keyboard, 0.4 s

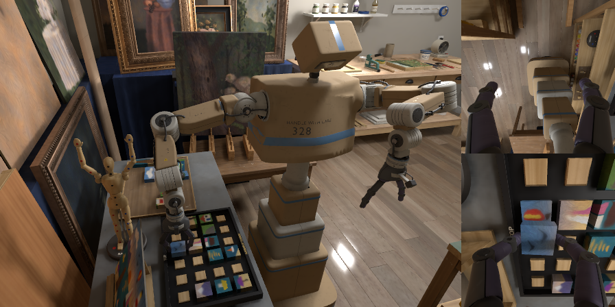R -176 841 754, 0 100 -1, 98 0 20, 46, tips 0 -31 146, 0 31 146. L 520 625 771, 0 100 0, -97 0 -25, 126, tips 0 75 146, 0 -74 147. Base. Camera 1648, 1 50 86, 100 -2 0

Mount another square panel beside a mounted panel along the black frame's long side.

R> d5 f3 s29 q2 x15
